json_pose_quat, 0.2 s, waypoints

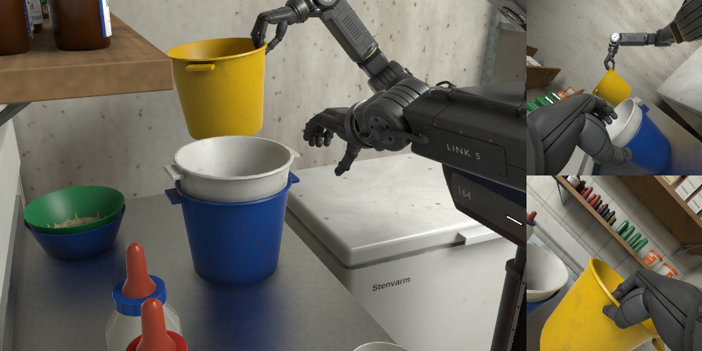R 335 -549 421, 43 1 -90, 90 8 42, 0, tips 17 33 103, 18 43 105, 3 40 102, -11 39 102, -23 41 91. L 401 -71 328, 7 -48 -88, 2 88 -48, 48, tips 12 -9 104, 17 -70 105, 3 -69 105, -11 -70 103, -23 -71 92. Camera 776 597 607, -33 -86 -38, -93 36 0
{"right": {"position": [0.335, -0.549, 0.421], "rotation": [0.157, 0.661, 0.718, 0.151], "gripper": 0.000, "thumb": [0.017, 0.033, 0.103], "index": [0.018, 0.043, 0.105], "middle": [0.003, 0.040, 0.102], "ring": [-0.011, 0.039, 0.102], "little": [-0.023, 0.041, 0.091]}, "left": {"position": [0.401, -0.071, 0.328], "rotation": [0.035, 0.003, 0.969, -0.245], "gripper": 0.048, "thumb": [0.012, -0.009, 0.104], "index": [0.017, -0.070, 0.105], "middle": [0.003, -0.069, 0.105], "ring": [-0.011, -0.070, 0.103], "little": [-0.023, -0.071, 0.092]}}

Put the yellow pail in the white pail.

{"right": {"position": [0.346, -0.495, 0.458], "rotation": [0.149, 0.588, 0.777, 0.169], "thumb": [0.011, 0.056, 0.091], "index": [0.016, 0.025, 0.096], "middle": [0.003, 0.038, 0.100], "little": [-0.023, 0.039, 0.091]}, "left": {"gripper": 0.047, "thumb": [0.012, -0.009, 0.105], "index": [0.017, -0.070, 0.106], "ring": [-0.010, -0.070, 0.103], "little": [-0.023, -0.071, 0.091]}}
